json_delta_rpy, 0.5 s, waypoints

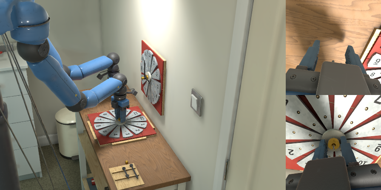R 488 87 52, 0 0 -100, -39 92 0, 33. L 526 347 62, 0 0 -100, 0 -100 0, 59. Base. Camera 23 -1550 1106, 30 83 -47, 94 -33 1

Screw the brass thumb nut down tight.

{"right": {"position": {"x": 0.5, "y": 0.4, "z": -0.1}, "rotation": {"roll": 0.0, "pitch": 0.0, "yaw": -12.7}, "grip": 0.15}}
